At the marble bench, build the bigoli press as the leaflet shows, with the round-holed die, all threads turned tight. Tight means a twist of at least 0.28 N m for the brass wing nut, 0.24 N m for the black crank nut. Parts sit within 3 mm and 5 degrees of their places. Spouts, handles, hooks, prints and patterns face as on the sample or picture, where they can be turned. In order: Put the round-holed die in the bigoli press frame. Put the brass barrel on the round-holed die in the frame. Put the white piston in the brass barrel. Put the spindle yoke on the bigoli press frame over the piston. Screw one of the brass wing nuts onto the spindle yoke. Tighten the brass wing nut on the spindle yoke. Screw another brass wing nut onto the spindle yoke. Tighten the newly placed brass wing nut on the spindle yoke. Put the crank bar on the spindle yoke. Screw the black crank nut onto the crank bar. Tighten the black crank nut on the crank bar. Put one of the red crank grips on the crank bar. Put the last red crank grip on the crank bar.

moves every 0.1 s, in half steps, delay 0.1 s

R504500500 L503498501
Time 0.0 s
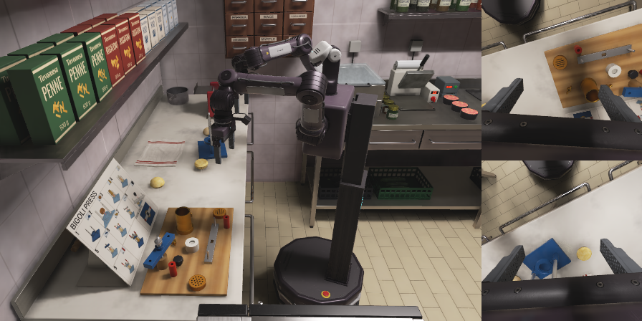C531 R497663642500600500463500407110e568599676 L482667536500600500463500407110e558600529

R504494500 L503494501
R503482501e496486495 L505480502e496484501
R503466503e495468498 L505464502e496466500
R505454502e498458494 L504452500e494456502
R505446502e501458485 L504446500e495454508
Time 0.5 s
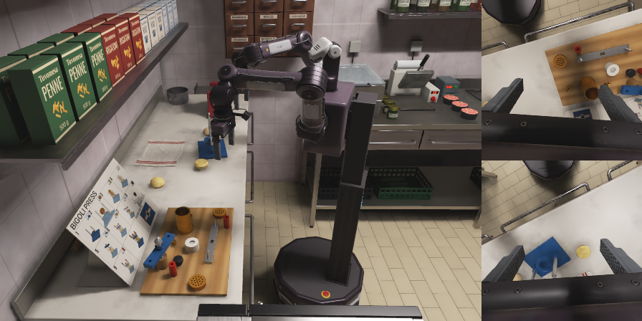C531 R497658642500600500463500407110e568595675 L482662536500600500463500407110e558596530

R504452500e498460488 L503452501e494456507
R503458501e496462495 L503458501e494460500
R503460501e496462495 L503458501e494460500
R503458501e496462495 L503458501e494460502
R505462502e496462500 L503462503e495462498
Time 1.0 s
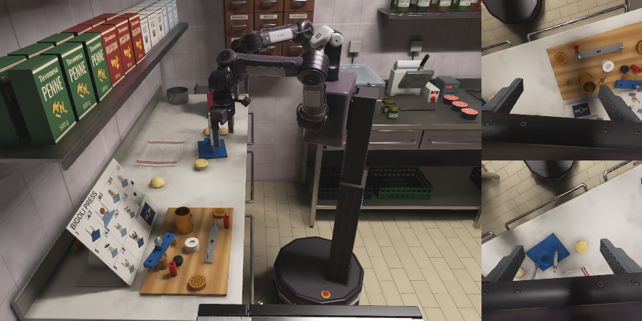C531 R497645642500600500463500407110e569583674 L482649536500600500463500407110e558584530

R505474502e492466507 L505472502e495468491
hold
hold
hold
hold
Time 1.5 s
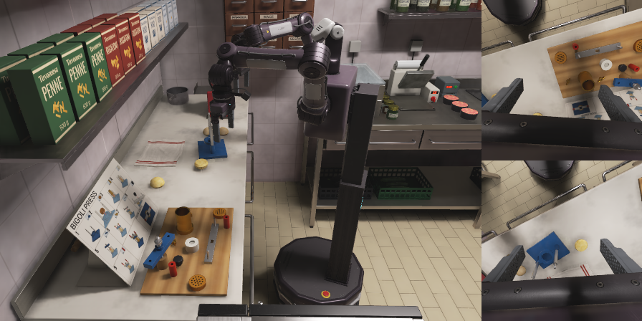C531 R497641642500600500463500407110e568576676 L482645536500600500463500407110e558578529

hold
B500501500
B503508500
L503498501 B507520500
B510531500
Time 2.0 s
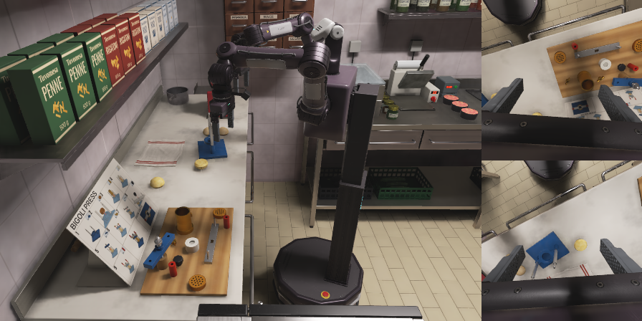C531 R497640641500600500463500407110e568576675 L482644535500600500463500407110e557578528

B512538500
B513539500
B511535500
B508525500
B504512499
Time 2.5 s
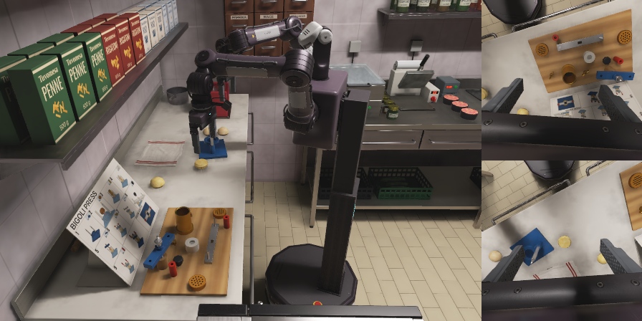C531 R481641622501600501463501407110e554576659 L466646517501600501463501407110e544578513

hold
hold
hold
hold
hold
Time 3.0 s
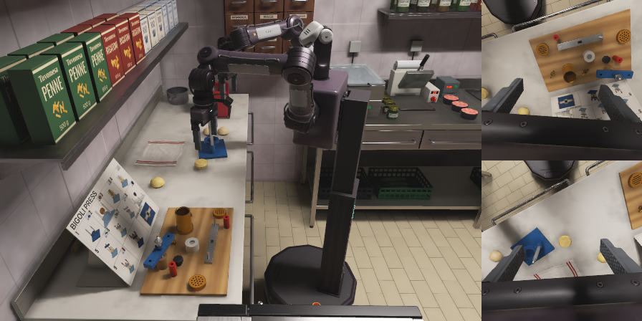C531 R483640625500600500462500407110e553576658 L468644520500600499462499407110e542577511

hold
hold
hold
hold
L505508490500500500468e495498504
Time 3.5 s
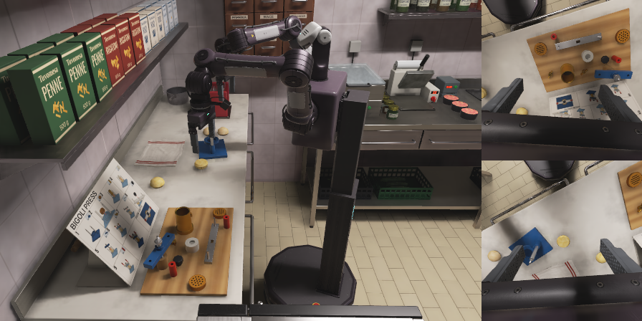C531 R482641623500600500462500407110e553576657 L466645518500600500463500407110e542578511

L499526468500502500500e497498503
L496544448500506500500e494508489
L495556436500510500500
L495566429501516502500
L496570427499524503500
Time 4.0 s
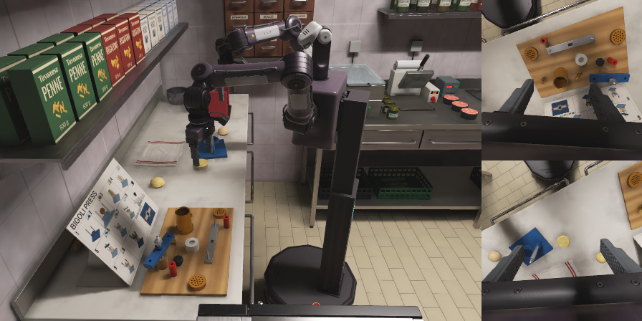C531 R482641623500600500462500407110e553576657 L465656506501600500457501410078e542579508

L499574428498526501500
L497574429498526501500
L495578427498528501500
L496578427498528501500
L496580427500528500500
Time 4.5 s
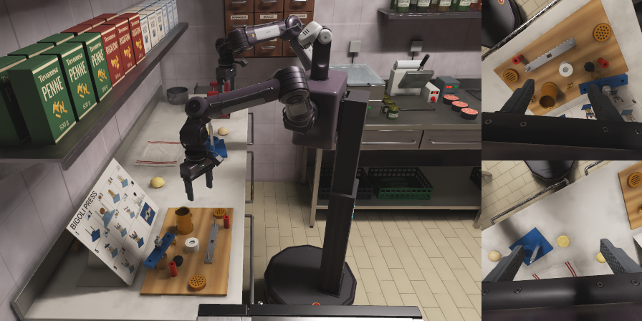C531 R482641623500600500462500407110e553576658 L463677485501600500436500424078e537587500

L497578429501528502500
L497580429499528503500
L496580431498526501500
L495582436498526501500
L496586437499528503500
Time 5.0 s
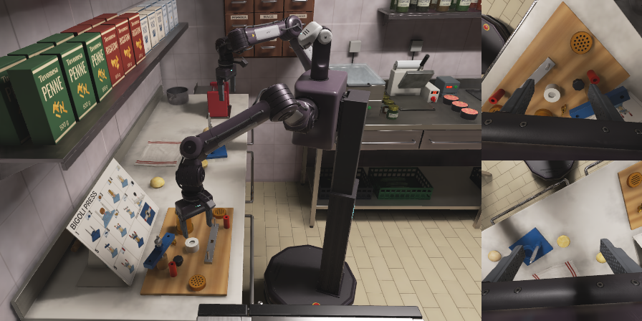C531 R482641623500600500462500407110e553576658 L461700465501600500418501443078e528598495

L496588442499526503500
L498590448498524501500
L499588462498518501500
L499582475501510502500e467564497
L502562489
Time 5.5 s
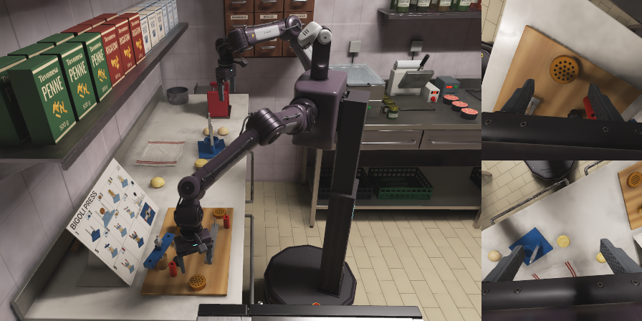C531 R482641623500600500462500407110e553576658 L459725451501600500408501462078e517616491

L506542498
L503518503
L505502502498500501500
hold
hold
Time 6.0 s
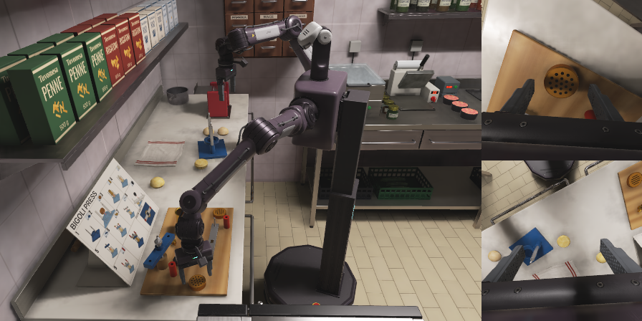C531 R482641623500600500462500407110e553576658 L459733449500600500407500463078e514623491

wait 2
L506496504
L508494505
hold
L506494504
hold
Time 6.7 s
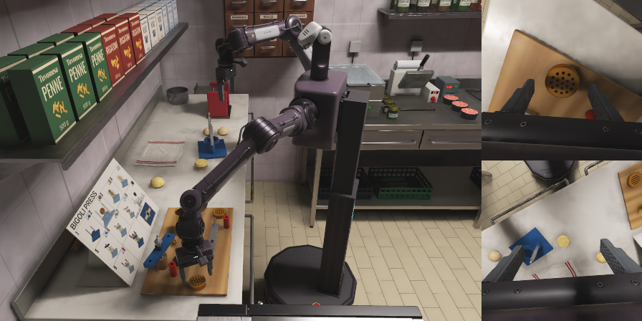C531 R482641623500600500462500407110e553576658 L460733450500600500407500463078e515623491

hold
L503512503
L502528506
L504532505
L503526503
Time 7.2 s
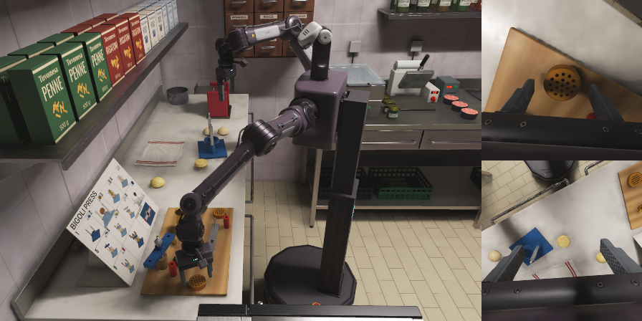C531 R482641623500600500462500407110e553576658 L459738450500600500407500463078e514625491

L505512502
hold
hold
L506496504501500502460
L505498502500500500460
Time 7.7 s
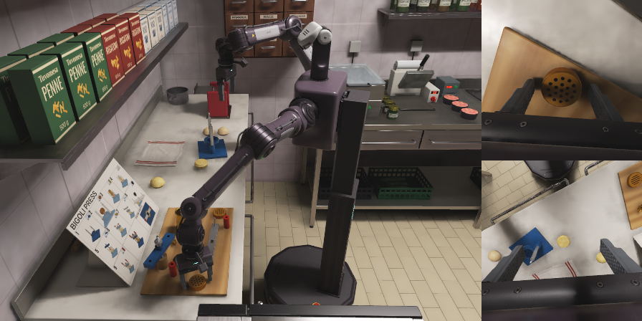C531 R482641623500600500462500407110e553576658 L459740450500600500407500463078e513628491

L505496502500500500460
hold
L506496504500500500460
L507496502500500500460
L507496502500500500490
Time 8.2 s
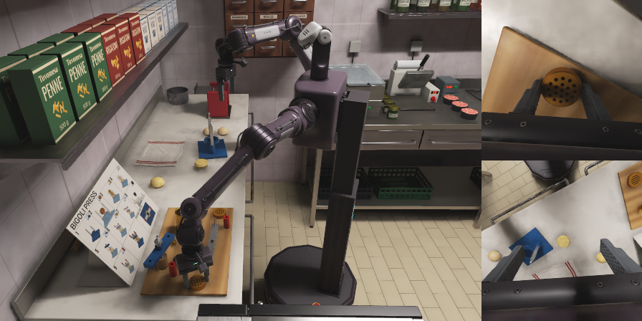C531 R482641623500600500462500407110e553576658 L459741450500600500407500463057e513628491

L507496502500500500490
L506496504500500500490
hold
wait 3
L506478504
L505458507
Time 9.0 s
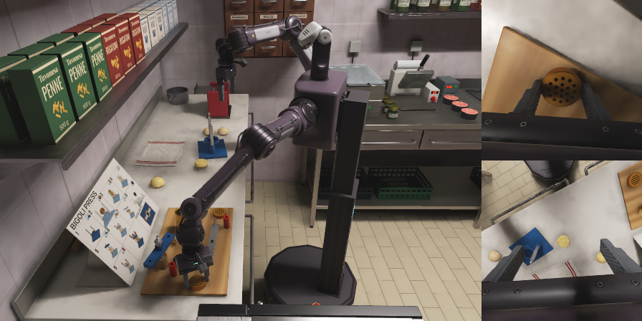C531 R482641623500600500462500407110e553576658 L459740450500600500407500463057e513628491

L499434520
L498420541
L492418565
L488426583
L483440594
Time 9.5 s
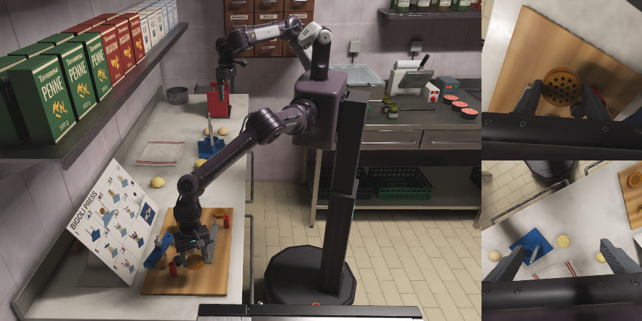C531 R482641623500600500462500407110e553576658 L457723461500600500407500463057e517615492

L480450597
L479456599e492470520
L479456599e489472521
L483456594
L485458582
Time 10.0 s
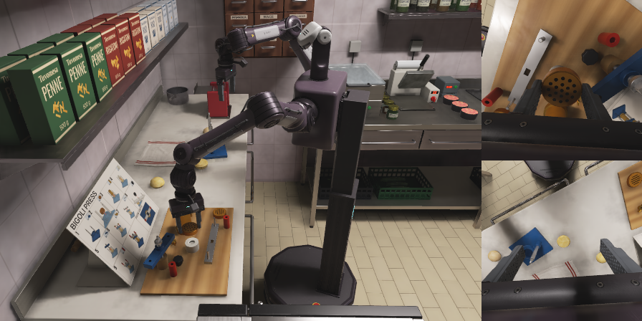C531 R482641623500600500462500407110e553576657 L450711487500600500407500463057e518604496

L491466561
L495474538
L499484520
hold
L504496500
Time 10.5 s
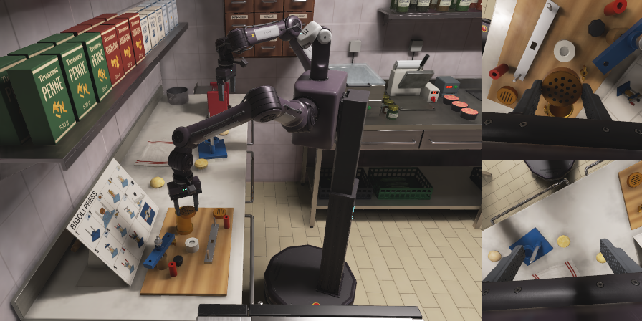C531 R482641623500600500462500407110e553576658 L448705499500600500407500463057e517601499

hold
hold
hold
B500500498
B500500491
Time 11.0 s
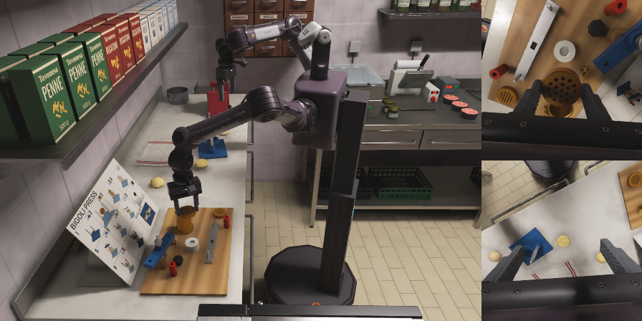C531 R482641623500600500462500407110e553576658 L448705499500600500407500463057e517601499

B500500480
B500500468
R504500505 B501500459
B501499450
B500499442
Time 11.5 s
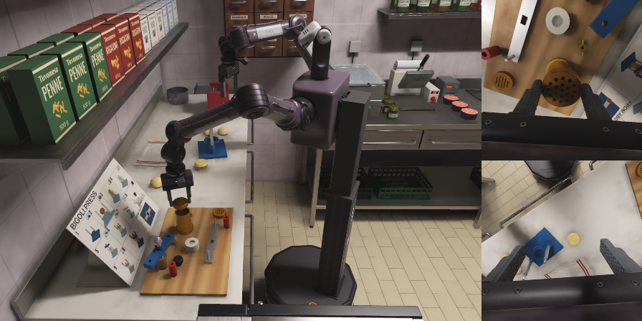C531 R485641635500600500453500412110e558576661 L437705515500600500404500473057e509601506

B500499436
B500499431
B501499426
B501499423
B501499422
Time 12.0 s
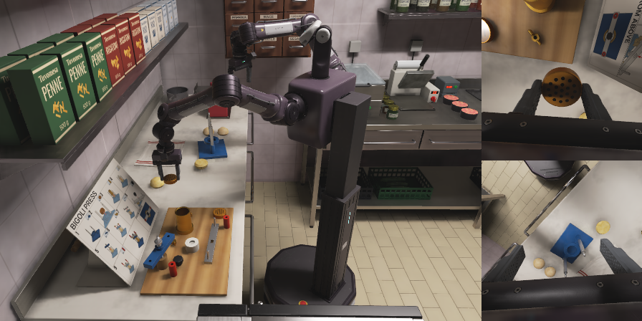C531 R498641662500600500431500427110e575576668 L421705559500600500400500499057e488601530

B500498422
B500498424
B500499428
B500499432
B501499438
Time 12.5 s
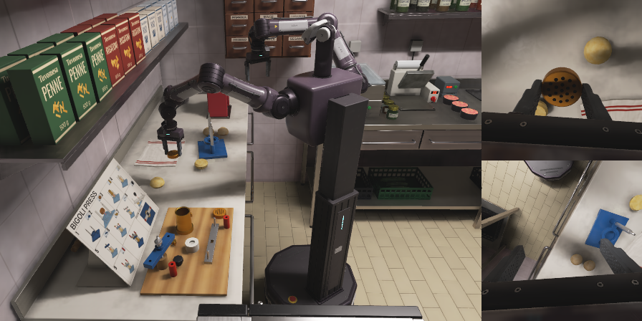C531 R520641687500600500413500450110e596576670 L417704610500600500404500528057e472601563

B501499445
B500500454
B500500463
B500500472
B500500483
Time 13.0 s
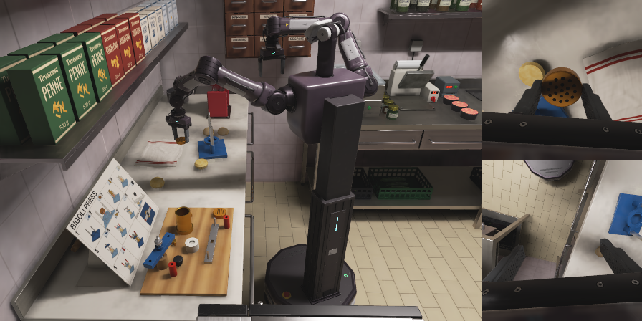C531 R537641698500600500406500467110e609576668 L421705642500600500411500545057e467601588

B500500493
hold
hold
hold
hold
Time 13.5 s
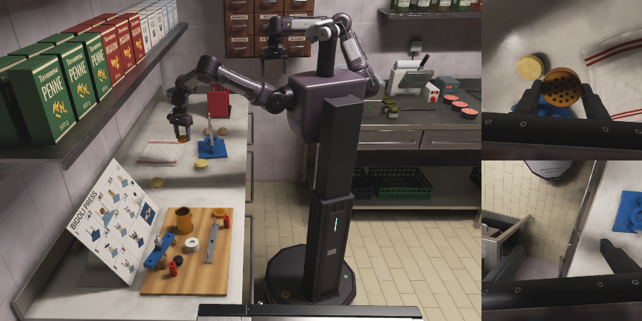C531 R539641699500600500405500469110e611576667 L422705645500600500412500547057e467601592

hold
L511492513
L519490529500498500500
L522482549500492500500
L523474568500486500500
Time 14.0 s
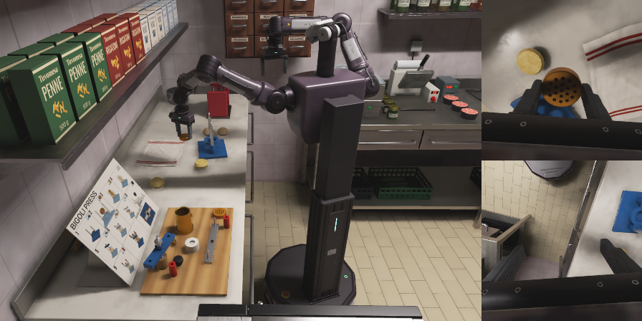C531 R539641699500600500405500469110e611576667 L425704650500600500411500545057e467601594

L526466582500478500500
L532460588500472500500
L542460585501470502500
L554466576503470501500
L561480561502472499500
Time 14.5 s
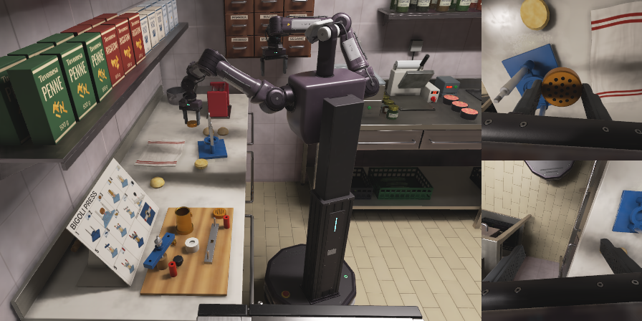C531 R539641700500600500405500469110e611576667 L433695673500600500403500523057e468599608

L564496547500474500500
L564518534500476500500
L560538525502476499500
L549560516502474499500
L538576511500474500500
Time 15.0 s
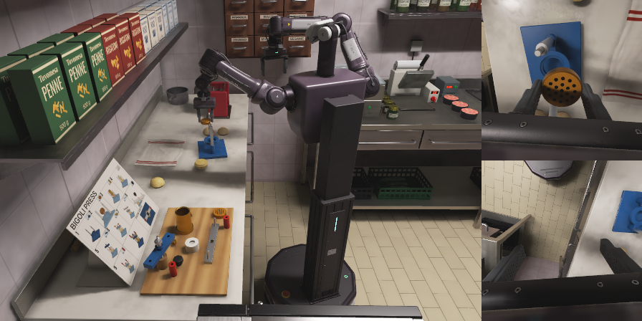C531 R539641699500600500405500469110e611576667 L449701684500600500400500499057e469600615

L524580506500482500500
L512574504500490500500
L506556500500494500500
L504536499
L504514499503500501500
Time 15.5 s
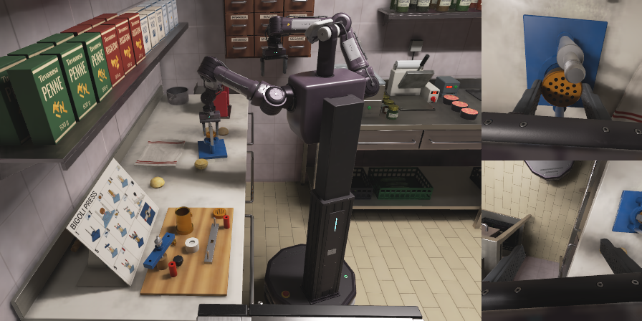C531 R539641700500600500405500469110e611576667 L453721686500600499401500486057e466610622

L503500497
hold
hold
L502496499
hold
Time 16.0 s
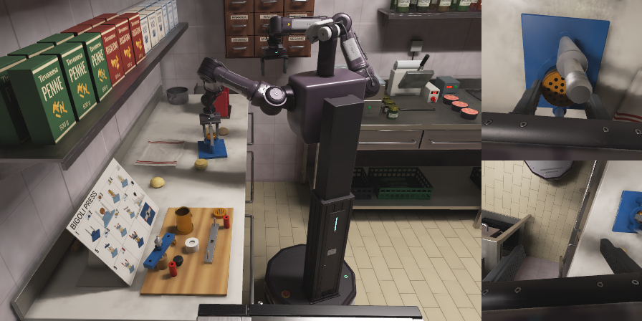C531 R539641699500600500405500469110e611576667 L453722686500600500401500486057e465611622

L502500499
L502508499500498500500
L501514497
L501514497500498500500
L504510499
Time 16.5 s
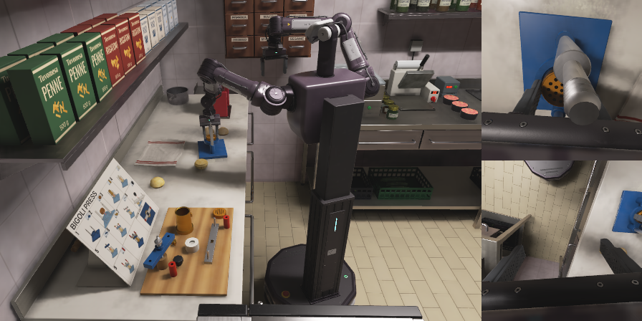C531 R539641699500600500405500469110e611576667 L453725686500600500401500485057e465612623

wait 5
L501498497
hold
hold
hold
L502500499500500500515
hold
hold
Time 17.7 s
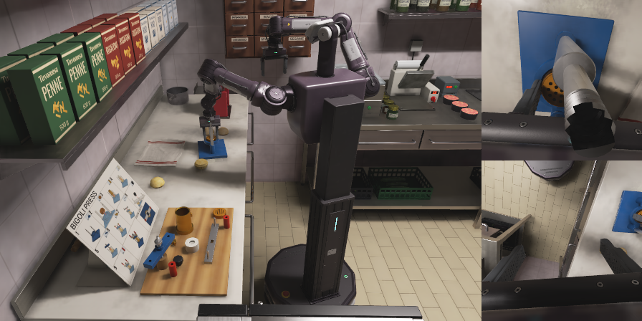C531 R539641699500600500405500469110e611576667 L453726686500600500401500484057e465613624

hold
hold
L503496497
hold
hold
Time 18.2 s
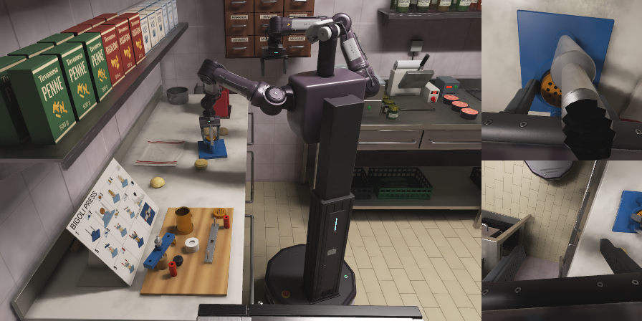C531 R539641699500600500405500469110e611576667 L453727686500600500401500484072e465613624

hold
L504480499
L503460497501500502510
L506440487
L510428475500500500500
